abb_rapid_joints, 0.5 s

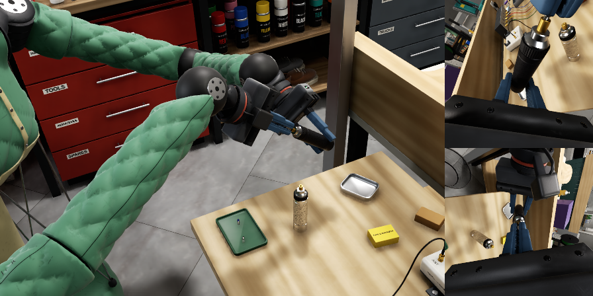R joints 82 38 -74 110 -122 60 -62, 844 8 209, 60 49 -64, 38 52 76, 3. L joints 53 33 -46 106 -139 57 -36, 914 66 134, 74 -48 -47, -62 -22 -75, 27. Torso joints 551. Camera 971 -759 778, -25 74 -62, 96 25 -9
T_ROB_R: MoveAbsJ [81.6,37.6,-74.2,110.2,-121.6,59.6,-62.4], vmax, fine, tool0;
T_ROB_R: g_MoveTo 3.4;
T_ROB_L: MoveAbsJ [52.7,33.5,-46.4,105.9,-139.3,57.1,-35.5], vmax, fine, tool0;
T_ROB_L: g_MoveTo 26.9;
Set_torso [550.8];

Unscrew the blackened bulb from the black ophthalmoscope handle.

T_ROB_R: MoveAbsJ [92.9,39.2,-88.0,110.4,-118.5,51.3,-125.0], vmax, fine, tool0;
T_ROB_R: g_MoveTo 0.4;
T_ROB_L: MoveAbsJ [52.6,33.6,-46.3,106.0,-139.0,56.8,-35.8], vmax, fine, tool0;
T_ROB_L: g_MoveTo 0.2;
